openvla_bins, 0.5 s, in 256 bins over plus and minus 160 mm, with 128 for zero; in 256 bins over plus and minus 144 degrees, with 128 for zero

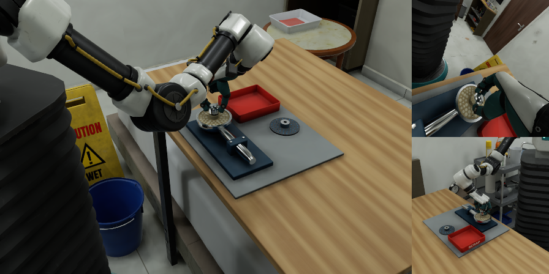R 22 -84 1121, 1 80 59, -89 -26 37, 26, tips 14 26 124, 25 66 126, 6 66 125, -10 42 56, -22 42 51. Base. Camera 696, -2 -80 -60

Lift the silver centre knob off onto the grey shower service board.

128 129 127 129 169 159 93 129 125 128 127 132 127 128 130 128 128 127 135 128 126 132 128 128 128
